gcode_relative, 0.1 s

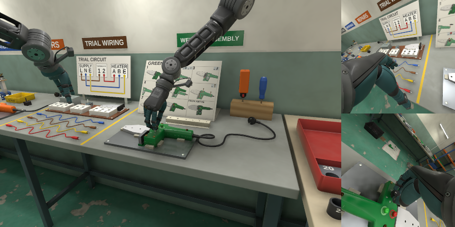R 141 -11 82, 11 16 -98, -80 60 0, 15, tips 15 30 124, 24 60 125, 6 60 126, -10 43 56. L 223 300 195, 5 -14 -99, -97 -25 -1, 96, tips 15 12 123, 21 -106 124, 4 -106 125, -13 -107 122. Base. Camera -571 6 399, 93 -10 -36, -13 -99 -4

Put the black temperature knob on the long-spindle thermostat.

T1 G91 G1 X0.1 Y0.0 Z-1.2 A0.0 B0.0 C0.0 S0.5
